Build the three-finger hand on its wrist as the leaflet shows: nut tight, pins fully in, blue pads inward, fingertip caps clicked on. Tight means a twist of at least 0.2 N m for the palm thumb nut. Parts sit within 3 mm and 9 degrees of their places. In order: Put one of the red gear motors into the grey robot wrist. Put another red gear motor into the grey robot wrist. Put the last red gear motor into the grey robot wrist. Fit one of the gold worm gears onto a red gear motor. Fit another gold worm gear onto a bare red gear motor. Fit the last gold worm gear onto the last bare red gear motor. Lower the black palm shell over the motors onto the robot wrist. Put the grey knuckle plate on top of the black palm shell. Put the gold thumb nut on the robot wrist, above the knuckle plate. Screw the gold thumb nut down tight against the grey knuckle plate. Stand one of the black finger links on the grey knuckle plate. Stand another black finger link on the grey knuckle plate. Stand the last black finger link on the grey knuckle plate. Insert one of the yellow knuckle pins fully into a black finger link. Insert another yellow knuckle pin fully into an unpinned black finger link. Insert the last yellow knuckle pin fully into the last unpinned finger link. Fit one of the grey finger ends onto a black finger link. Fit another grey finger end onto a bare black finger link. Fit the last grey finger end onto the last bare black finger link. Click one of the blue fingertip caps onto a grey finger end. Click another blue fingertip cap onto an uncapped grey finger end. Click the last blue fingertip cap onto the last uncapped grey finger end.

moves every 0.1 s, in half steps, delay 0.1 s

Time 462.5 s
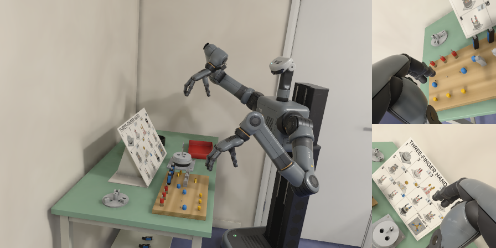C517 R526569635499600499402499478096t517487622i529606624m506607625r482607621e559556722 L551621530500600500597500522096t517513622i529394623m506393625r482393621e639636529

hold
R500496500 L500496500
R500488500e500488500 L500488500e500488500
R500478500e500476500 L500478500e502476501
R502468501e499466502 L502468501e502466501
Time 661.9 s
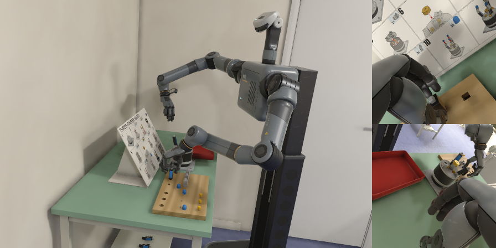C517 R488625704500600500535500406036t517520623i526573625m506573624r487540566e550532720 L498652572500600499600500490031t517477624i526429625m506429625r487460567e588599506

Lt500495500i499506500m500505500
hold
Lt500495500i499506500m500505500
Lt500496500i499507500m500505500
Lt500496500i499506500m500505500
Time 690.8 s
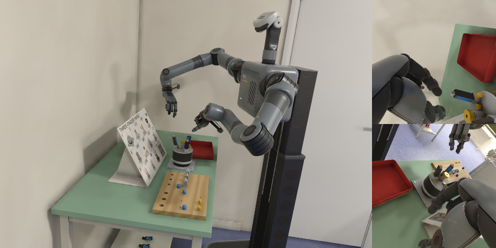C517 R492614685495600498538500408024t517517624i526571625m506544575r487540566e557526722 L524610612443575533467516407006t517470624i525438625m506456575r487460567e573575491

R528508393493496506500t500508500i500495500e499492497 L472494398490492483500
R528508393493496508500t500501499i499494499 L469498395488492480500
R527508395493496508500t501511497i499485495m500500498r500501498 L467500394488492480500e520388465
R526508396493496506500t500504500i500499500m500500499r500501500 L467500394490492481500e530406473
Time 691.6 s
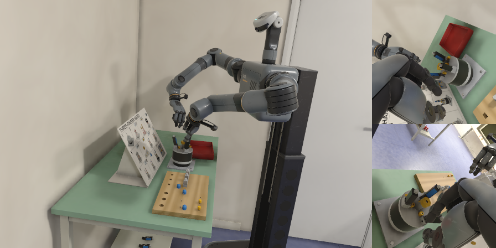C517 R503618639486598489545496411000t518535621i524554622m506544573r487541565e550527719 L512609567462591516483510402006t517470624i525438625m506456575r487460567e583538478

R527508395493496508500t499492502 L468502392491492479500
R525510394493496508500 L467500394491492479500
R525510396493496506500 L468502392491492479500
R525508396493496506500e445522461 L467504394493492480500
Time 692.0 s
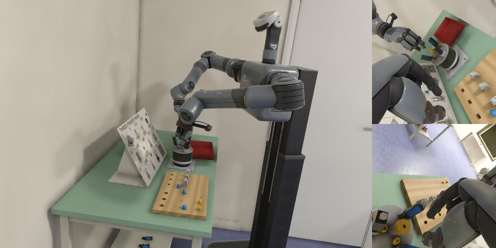C517 R509619616482597484548494412011t517527623i525566625m506544575r487541567e540533713 L506609544476597509490507401006t517470624i525438625m506456575r487460567e586536477

R525508394493496508500e440522450 L466506396492492482500e488500504
R525508394494496509500e442528447 L470516402493492480500e478502506
R525508396493496508500e444536441 L473530412493492480500
R525510396493496508500 L477548428492492482500
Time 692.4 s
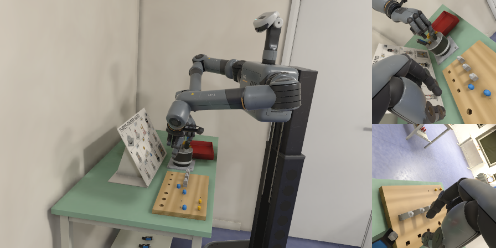C517 R514621593478595479551493414011t517527623i525566625m506544575r487541567e527539702 L500613522489599504497504400006t517470624i525438625m506456575r487460567e582538478

R523510395493496508500 L483556446493494484500
R523510395493496508500 L489554463494494487500
R523510395493496508500 L494540478495496491500
R523510395493496508500 L498522488
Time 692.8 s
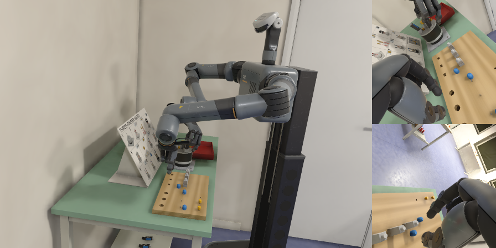C517 R520623570475593474554491417011t517527623i525566625m506544575r487541567e519552686 L497623513499600500501500400006t517470624i525438625m506456575r487460567e576544480

R523510395493496508500 L500508496498500499500
R525512396493496508500
R523512395493496508500
R520522400493496508500
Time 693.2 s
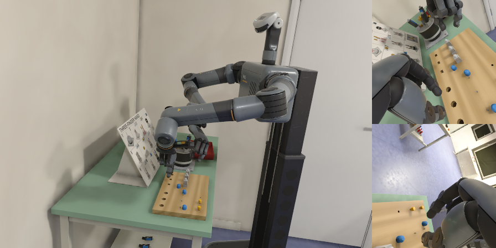C517 R525625547471590468558490419011t517527623i525566625m506544575r487541567e516565668 L497625513500600500501500400006t517470624i525438625m506456575r487460567e575544480

R519536410493496508500
R515556424493496508500
R513574436493496508500
R509582450493496506500
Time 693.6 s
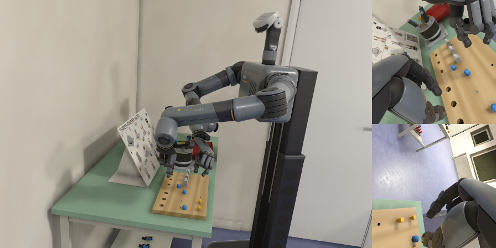C517 R529636530469587462561488422011t517527623i525566625m506544575r487541567e520576652 L497625513500600500501500400006t517470624i525438625m506456575r487460567e576544480

R507580460493498506500
R503566471494498504500
R502548484497498503500
R499528493
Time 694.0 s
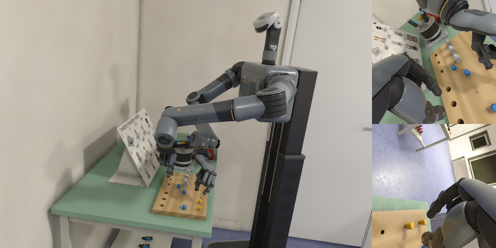C517 R531649523467585459563487423011t517527623i525566625m506544575r487541567e526584644 L497624513500600500501500400006t517470624i525438625m506456575r487460567e576544480

R499512497499500502500
hold
hold
hold
hold
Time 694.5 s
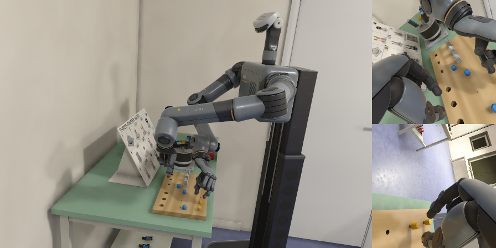C517 R531650522467585458563487424011t517527623i525566625m506544575r487541567e527585644 L497624513500600500501500400006t517470624i525438625m506456575r487460567e576544480

R499506502
R499514502
R500524500
R500528500499500497500
R500524500
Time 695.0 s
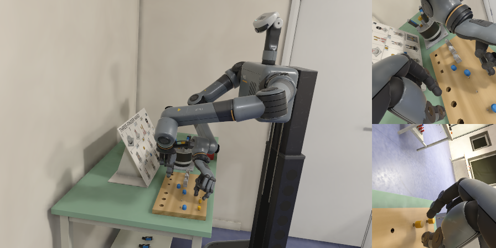C517 R530654522467585458563487423011t517527623i525566625m506544575r487541567e528586643 L497624513500600500501500400006t517470624i525438625m506456575r487460567e576544480

R500516500
hold
hold
hold
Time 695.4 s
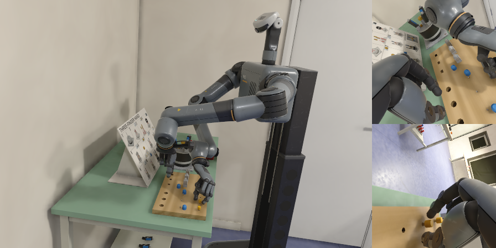C517 R530657522468585458563486424011t517527623i525566625m506544575r487541567e529587642 L497624513500600500501500400006t517470624i525438625m506456575r487460567e576544480

R499500502
hold
R502500501
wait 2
R500500500
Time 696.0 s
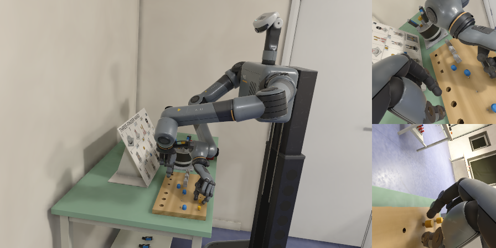C517 R531657522468585458563486424011t517527623i525565625m506544575r487541567e529587643 L497625513500600500501500400006t517470624i525438625m506456575r487460567e576544480

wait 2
Rt500502500i500498500
Rt500505500i500496500
hold
Ri500496500
Rt500503500i500496500
Rt500503500i500496500
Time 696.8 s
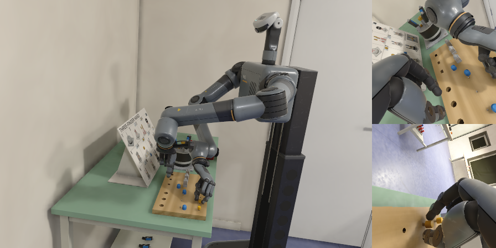C517 R531657522468585458563486424004t517532623i525560625m506544575r487541567e529587642 L497624513500600500501500400006t517470624i525438625m506456575r487460567e576544480

Rt500503500i500496500
Rt500503500i500501500
Rt500504500i500501500
Rt500502499i499495498
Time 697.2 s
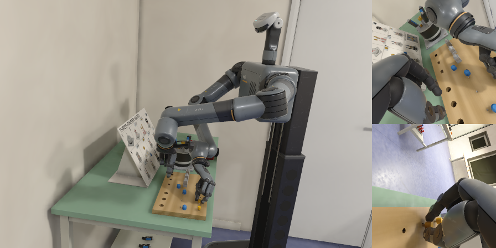C517 R531657522468585458563486424001t517535623i525560625m506544575r487541567e529587642 L497624513500600500501500400006t517470624i525438625m506456575r487460567e576544480

Rt501504498i499491497m500500497r500500497
Rt501502499i500492498
Rt501503499m500500497r500500497
Rt501504499i500495499m500500497r500500497
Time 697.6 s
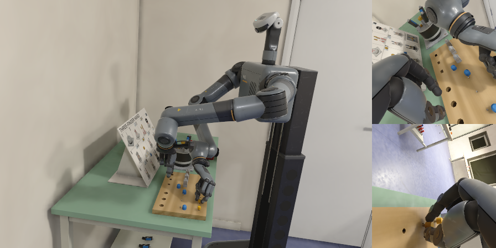C517 R531657522468585458563486424000t517534623i524557625m506544572r487541564e529587642 L497624513500600500501500400006t517470624i525438625m506456575r487460567e576544480

Rt501505499m500500497r500500497
Rm500500497r500500497
Ri500494498m500500497r500500497
Rm500500497r500501498
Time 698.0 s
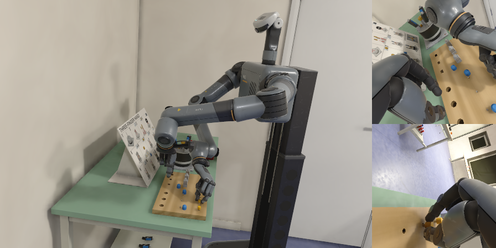C517 R531657522468585458563486424000t517535623i524558625m506544568r487541560e529587642 L497624513500600500501500400006t517470624i525438625m506456575r487460567e576544480

R500494500m500500497r500501498
R500486500t501505498i500493497m500501498
R497472501t501506498m500501498r500501498
R499462502t501507498i499493497
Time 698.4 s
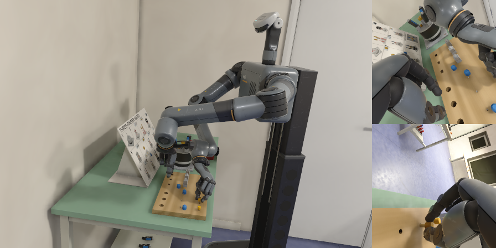C517 R530654522468585458563486424000t517534623i524557624m506545565r487542558e528586643 L497625513500600500501500400006t517470624i525438625m506456575r487460567e576544480

R499454508503504497500i499493498
R497452518508512497500m500500499
R493456534514526493500t502507498
R490462552518540488500t502508498i499492497
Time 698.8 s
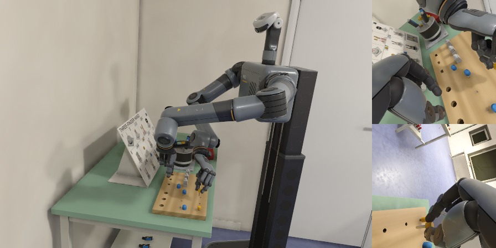C517 R530645527467588466555489417000t516535623i524557625m506545564r486543557e527585649 L497625513500600500501500400006t517470624i525438625m506456575r487460567e575544480

R483466569520552482500t502509498i499490497
R479472580522560477500t503510497i499489496
R477476585524562473500t503510497
R476476587523564470500t503511497i499489496
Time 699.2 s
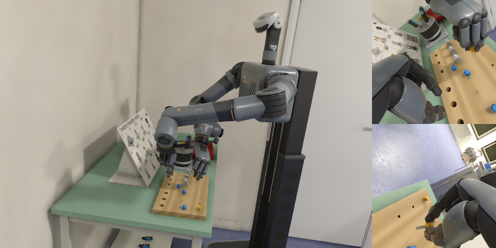C517 R526638544473596493515497401000t516536623i524556625m506545564r486543557e531591660 L497624513500600500501500400006t517470624i525438625m506456575r487460567e575544480

R473476588517564468500r500500499
R475476589513564467500
R474478591510564465500
R474478593508564464500
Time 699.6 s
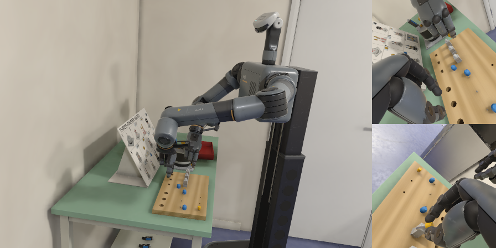C517 R521633564499600509469508405000t515536623i524556625m506545564r486543556e536593671 L497625513500600500501500400006t517470624i525438625m506456575r487460567e576544480

R473478595501564464500
R473478595497564464500t504511497i499488496
R475478595494564465500t501506498e548496575
R476478598490562466500t500497502i500503502m500499511r500498511
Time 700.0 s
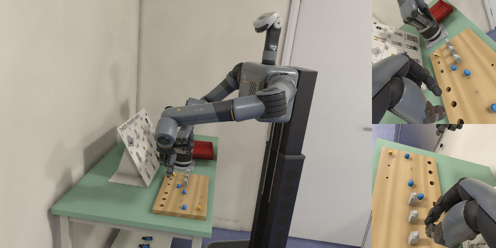C517 R516628584528596500433520429000t517541622i524550624m506545564r486543556e544594687 L497624513500600500501500400006t517470624i525438625m506456575r487460567e575544480

R476480598485562468500t500500501i500500501
R478480599482564469500
R480480600479564472500t501502500
R484482584481552477500t501504499i500495498r500500499
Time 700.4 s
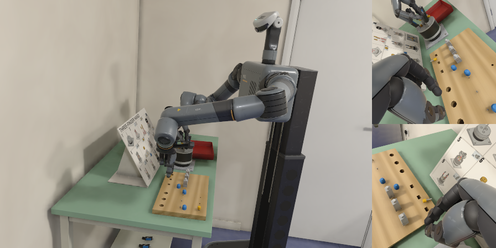C517 R511623604542586470412530463000t516539623i524552625m506544574r487540567e561592703 L497625513500600500501500400006t517470624i525438625m506456575r487460567e575544481

R491492544492528488500t501508497i499491496m500500497r500500497
R496498511499508497500t501506498i499493497
Rt501502499i500497499m500500497r500500497
Rm500500497r500500497
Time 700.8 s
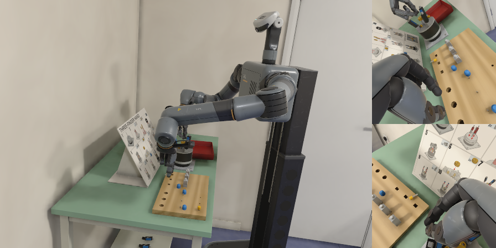C517 R510622609542582461410533472000t516540623i524550624m506544572r487541564e567591707 L497625513500600500501500400006t517470624i525438625m506456575r487460567e575544481

Ri500498499m500500497
R502500501i500498499r500501498
Ri500499500
R500500500t500495501i500508502
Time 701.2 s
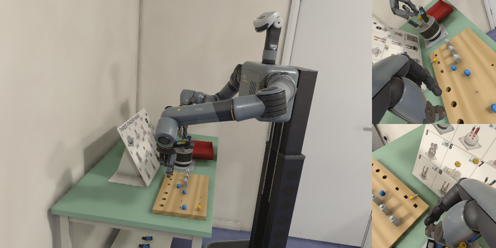C517 R510622609542582462410533472000t516540623i524551624m506544569r487541561e567591707 L497624513499600500501500400006t517470624i525438625m506456575r487460567e575544481

Rt500478503i502523504m500500502r500500501
Rt499465503i504537503m500500504r500499503
Rt501460500i504545498m500500506r500499505
Rt501470497i503532495r500499505
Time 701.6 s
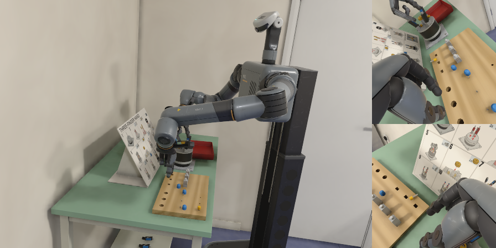C517 R510622609542582462410533472042t516507626i527588628m506544573r487541564e567591707 L497625513500600500501500400006t517470624i525438625m506456575r487460567e575544481

Rt501480496
Rt500489497
hold
hold
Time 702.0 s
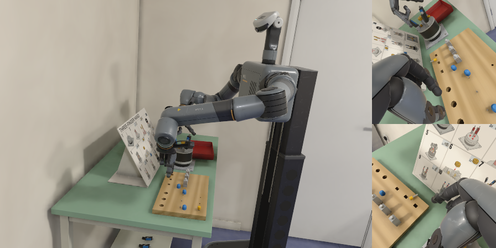C517 R510622609542582462410533472068t517488622i529601625m506544575r487540567e567591707 L497625513500600500501500400006t517470624i525438625m506456575r487460567e575544481

R500492500t500504501i500499500 L512500498
R500486500t500510502i499493500 L526500493
R499482497500492500500t500511501i499491499 L546498486
R499482493499480502500t500512500i499493499 L564498480
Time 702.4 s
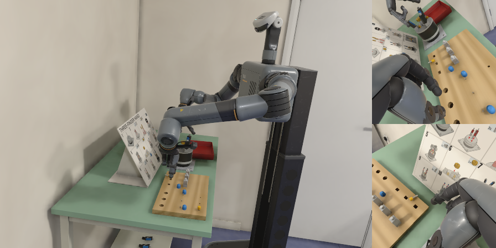C517 R510619609543582463410533470056t517496624i528593626m506544575r487540567e565591707 L503624511499600499501499400006t517470624i525438625m506456575r487460567e580542479

R494488487501464503500t500511494i499493493 L581500474
R492498482500450504500t500513487i499489486 L595500471
R490510477499438504500t500512485i499489485 L601500469
R491518473499430504500t500510489i499490490 L603498470
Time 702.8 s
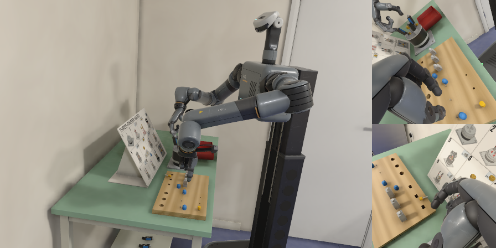C517 R509619606551584479425531441032t517512612i527579613m506544575r487540567e555588704 L522625505499600499501499400006t517470624i525438625m506456575r487460567e596534475

R490518472498428506500t500510495i499490496 L601498469
R490518472498426506500t500510499i499490499 L598500470
R491520473496426505500t500504500i499495500 L588500473
R493520474496428505500t500501500i499495500 L574500478
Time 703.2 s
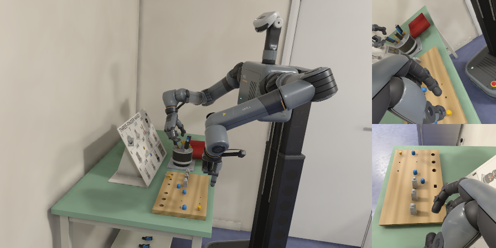C517 R507623601552585507467528410016t517523608i526568609m506544575r487540567e540586693 L543624499499600499501499400006t517470624i525438625m506456575r487460567e610524477

R493520474496428505500i500497500 L552500484503500499500
R491520473494426504500t500502500 L532500491
R491520473494426504500t500504500 L515500495501500498500
R493518474495426502500t500502500 L505500498
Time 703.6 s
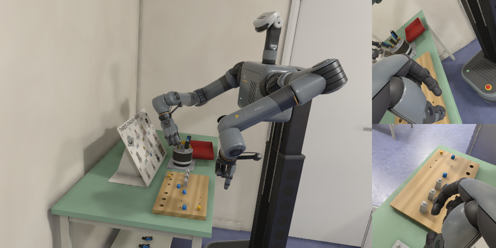C517 R505628596539587529518524405014t517524608i526565609m506544575r487540567e530584678 L551624497499600500501500400006t517470624i525438625m506456575r487460567e614520479

R495518474495426502500t501502499i500497499m500500499r500500499
R494520476493428501500t500501500i500501500m500500501r500501500
R496520477493428501500t500502500i500499500m500500499r500500499
R496518477494426500500t500501500i500502500m500500501r500500501
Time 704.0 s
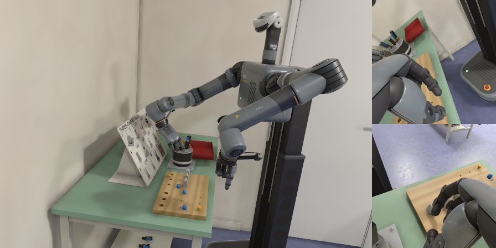C517 R503632591519589542565520427011t517526608i526565609m506544575r487541566e523580661 L551624497499600500501500400006t517470624i525438625m506456575r487460567e614520479

R494518476496426500500i500501500e478466425
R494520476496426499500e480460425
R494520478494428498500e485458429
R496520479494428498500m500500499e491460432
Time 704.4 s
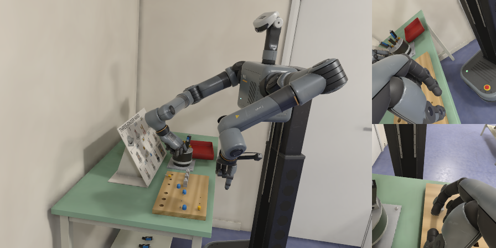C517 R502637586497590543594517471011t517527607i526566609m506544576r487540567e520573644 L551624497500600500501500400006t517470624i525438625m506456575r487460567e614520479

R496518479497426497500e496454429
R495518481497426497500e501464434
R493518480497426497500e511482446
R495520481498426495500e516496455
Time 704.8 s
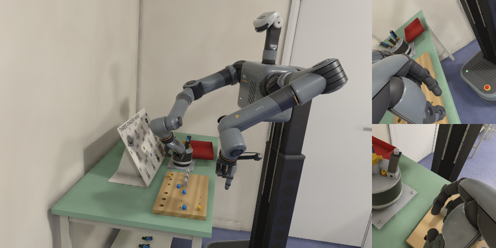C517 R500641581477591534596515525011t517527607i526566609m506544575r487540567e520566631 L551624497500600500501500400006t517470624i525438625m506456575r487460567e614520479

R495520481500428496500e516500461
R494520483500430496500e514500471
R496526483500436496500e513502477
R495530485501446498500
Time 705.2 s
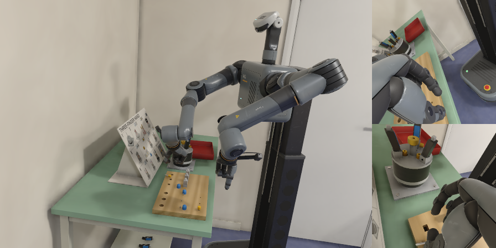C517 R498646577467592519572511569011t517527607i526566609m506544575r487540567e523566624 L551624497499600500501500400006t517470624i525438625m506456575r487460567e614519479

R497534490501464498500
R498532495501478498500
R498526499
R500518500
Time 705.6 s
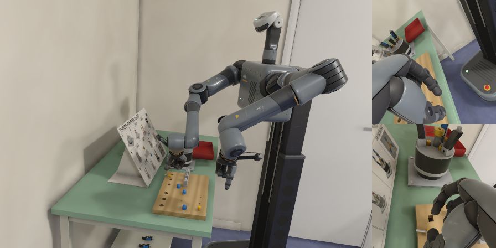C517 R497652575465593513557510582011t517527607i526566609m506544575r487540567e527569621 L551624497499600500501500400006t517470624i525438625m506456575r487460567e614520479

R500510500
hold
hold
hold
R502504501500498500500
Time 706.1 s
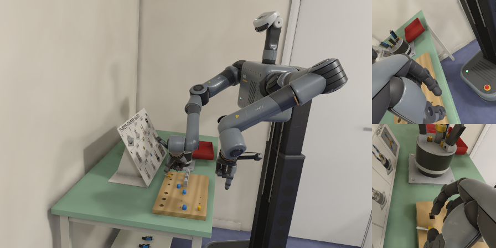C517 R497654575465593513557510581011t517527607i526566609m506544575r487540567e527569620 L551624497499600500501500400006t517470624i525438625m506456575r487460567e614520479

R502512501498496499500
R503522499498496499500
R503526499
R503526499500498500500
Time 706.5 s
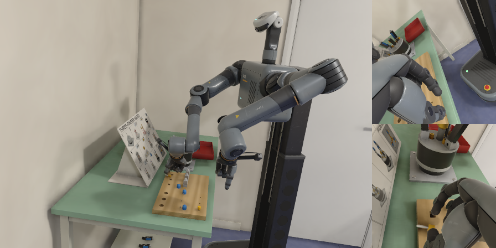C517 R498657575465593512555510583011t517527607i526566609m506544575r487540567e529571619 L551624497499600500501500400006t517470624i525438625m506456575r487460567e614520479

R500522500500498500500
R500516500
R499510502
hold
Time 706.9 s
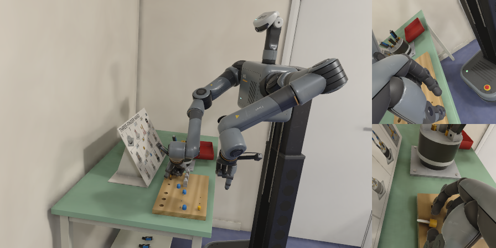C517 R498661575465593512555510583011t517527607i526566609m506544575r487540567e532573617 L551624497499600500501500400006t517470624i525438625m506456575r487460567e614519479

R500502500
hold
hold
hold
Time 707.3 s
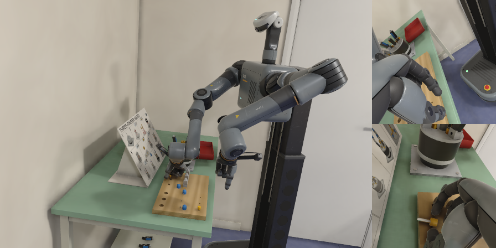C517 R498662575465593512555510583011t517527607i526566609m506544575r487540567e532574617 L551624497499600500501500400006t517470624i525438625m506456575r487460567e614519479

R501502503
R501506503
R501506503
hold
hold
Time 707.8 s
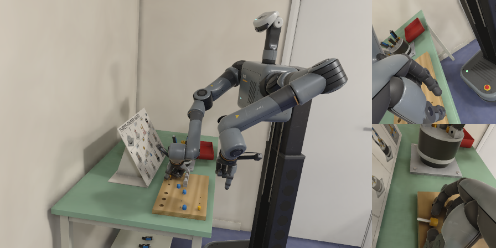C517 R498663575465593512555510583011t517527607i526566608m506544575r487540567e532574617 L551624497499600500501500400006t517470624i525438625m506456575r487460567e614519479

hold
R500502500i500500501
hold
hold
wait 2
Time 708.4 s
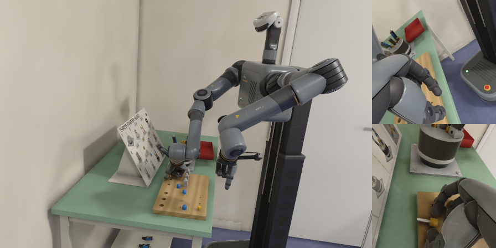C517 R498663575465593512555510583011t517527607i526565609m506544575r487540567e532574617 L551624497499600500501500400006t517470624i525438625m506456575r487460567e614520479

R500500500
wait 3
Rt500505500i500495500
hold
Ri500495500
